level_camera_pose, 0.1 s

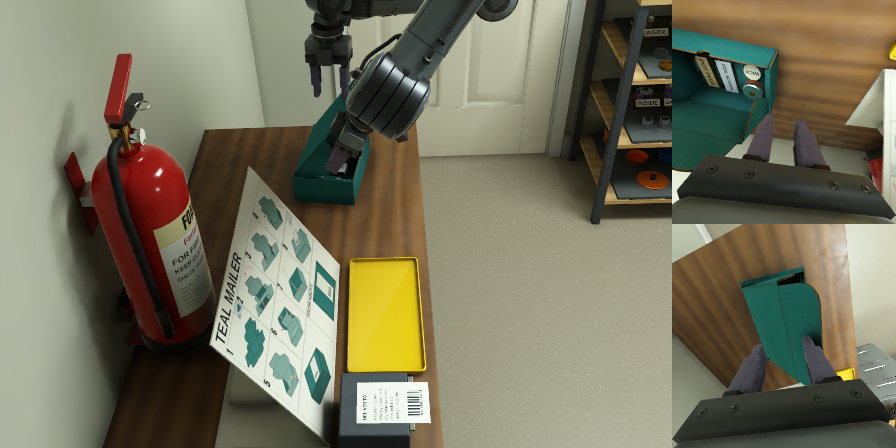R -66 803 1384, -2 100 -9, 98 0 -22, 52. L -61 869 1212, -46 86 20, -25 9 -96, 30. Base. Camera 1025, -4 65 76, 100 7 0
R484701596498600491598500478052 L485717553454586520475509404030 B500500500

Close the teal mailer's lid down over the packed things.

R489706595498600491597500478052 L472718551466590526475518405060
